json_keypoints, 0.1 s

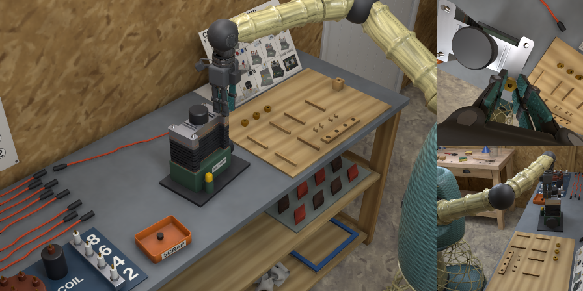R 757 -23 243, -1 0 -100, -8 -100 0, 22. Camera 92 1217 1197, 38 -69 -62, -88 -48 -1
{"arm": {"points": [758.0, -23.1, 363.1, 758.9, -2.6, 243.1, 755.7, -44.0, 243.1]}}

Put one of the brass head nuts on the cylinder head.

{"arm": {"points": [758.8, -22.3, 360.9, 763.5, -14.5, 240.8, 753.2, -31.7, 241.0]}}
